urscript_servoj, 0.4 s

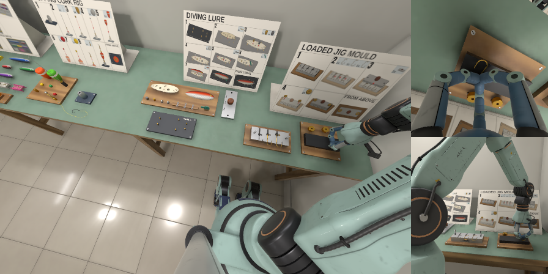R joints 39 27 105 11 40 -133, 353 -302 31, -1 1 -100, 7 100 0, 0, tips 0 -8 133, 7 4 133, -7 4 133. Torso joints 160. Base. Camera 36 221 624, 35 8 -93, 21 -98 0
servoj([0.6763, 0.4687, 1.8411, 0.1911, 0.6955, -2.3161])
rq_move(255)
set_thumb([0.000, -0.008, 0.133])
set_index([0.007, 0.004, 0.133])
set_middle([-0.007, 0.004, 0.133])
set_torso([0.160])
set_base([0.000, 0.000, 0.0000])

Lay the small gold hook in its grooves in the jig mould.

servoj([0.6389, 0.3507, 1.9041, 0.1726, 0.7426, -2.2631])
set_thumb([0.000, -0.005, 0.130])
set_index([0.002, 0.001, 0.129])
set_middle([-0.001, 0.001, 0.129])
set_base([0.000, 0.000, 0.0004])
